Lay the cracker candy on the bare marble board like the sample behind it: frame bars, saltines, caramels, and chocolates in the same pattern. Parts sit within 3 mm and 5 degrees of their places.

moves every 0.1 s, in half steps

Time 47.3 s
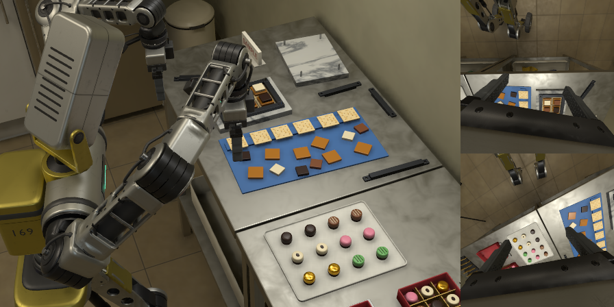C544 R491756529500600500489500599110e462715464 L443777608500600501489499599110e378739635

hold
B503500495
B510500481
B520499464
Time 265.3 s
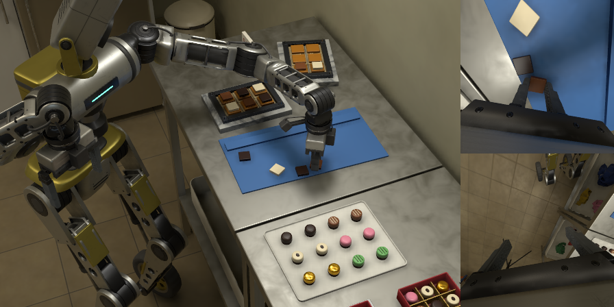C544 R410756497500600500560500580110e345732489 L544830582500600500524500597030e502784641

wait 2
L500494500
L500482500
L500464503
L501444510
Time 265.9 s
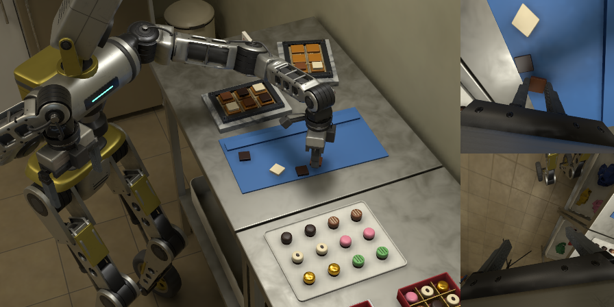C544 R410756497500600500560500580110e345732489 L544827582500600500524500597030e503783641

L505442533500498500500
L506462569500494500500
L507482594498492501500
L509496606500494503500
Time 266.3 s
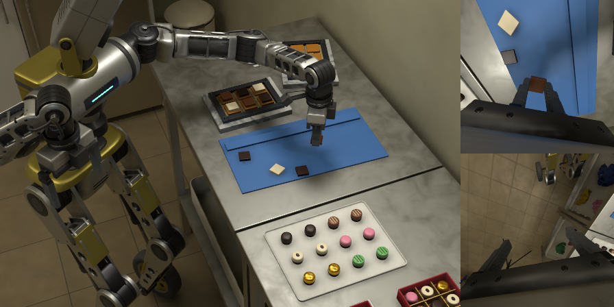C544 R410756497500600500560500580110e345732489 L545817593501600500521500598030e503780652

L509500608501494502500
L508500607500492500500
L508500607500492500500e474484580
L509500608501494502500
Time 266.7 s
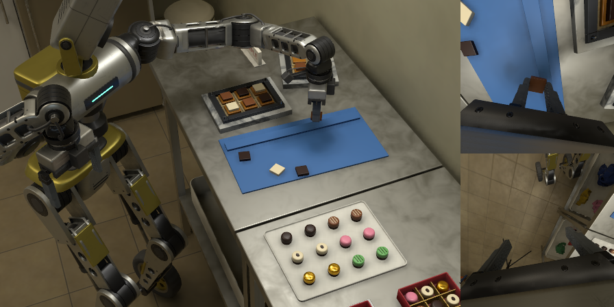C544 R410756497500600500560500580110e345732489 L547817620500600500515500599030e498778670

L509500608500494500500
L509500608500492500500
L511500607500492500500
L509500606503492500500
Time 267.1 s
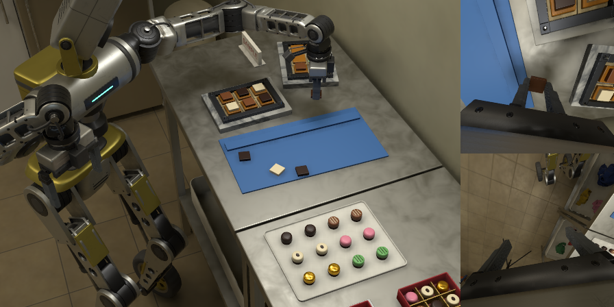C544 R410756497500600500560500580110e345732489 L549817644500600499509501600030e491775684

L509500608502492499500
L509500608500492500500
L509500608500492500500
L508500607500494500500
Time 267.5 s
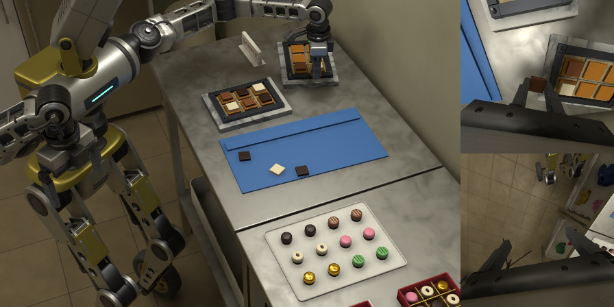C544 R410756497500600500560500580110e345732489 L551817668500600500503500600030e484771692

L508500607502494499500
L509500606502492499500
L509506593500494500500
L506516571500496500500
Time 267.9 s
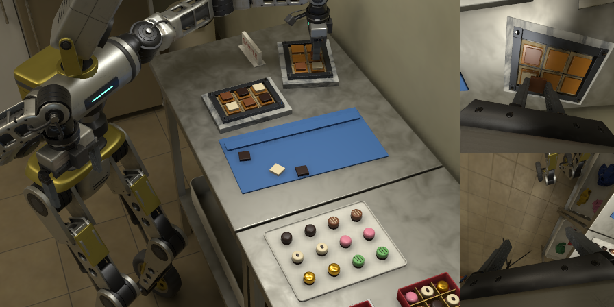C544 R410756497500600500560500580110e345732489 L553817690500600499499501600030e482769695

L504522544503496500500
L502522517
L501518502
L500512500
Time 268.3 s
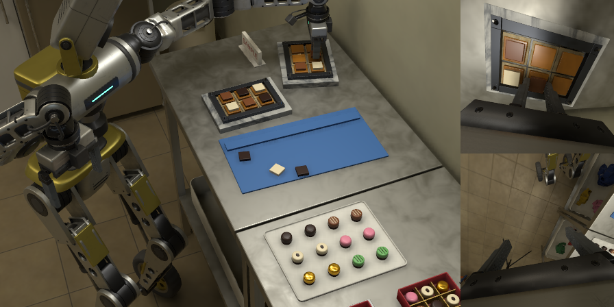C544 R410756497500600500560500580110e345732489 L554822696500600501497499600030e482769695

L500508500
L500506500
hold
hold
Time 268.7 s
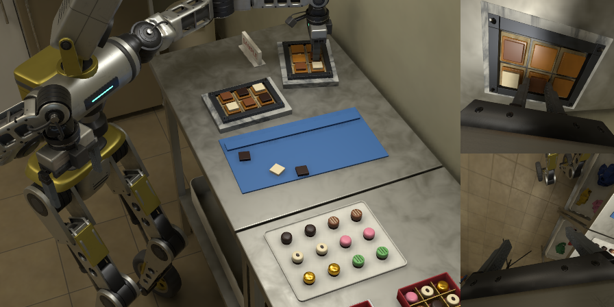C544 R410756497500600500560500580110e345732489 L554823696500600500497500600030e482770695

hold
hold
L500500500499500498510
L500500500499500498509
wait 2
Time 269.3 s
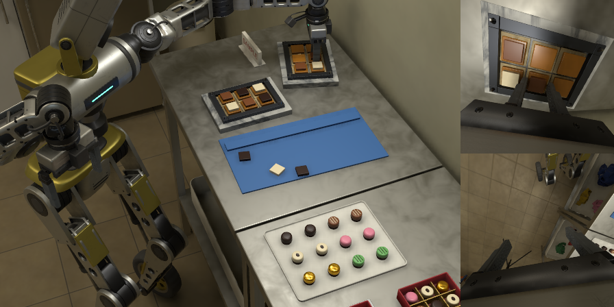C544 R410756497500600500560500580110e345732489 L554823696501600500497500600039e481769696

L500494500
L500484500
L497476484
L495474457
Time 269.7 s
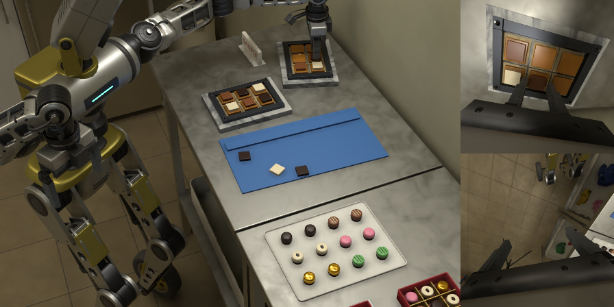C544 R410756497500600500560500580110e345732489 L553820695501600500497500600039e481769696

L489480433501498502500
L485492412500496503500
L485500402498496501500
L485502400500496500500
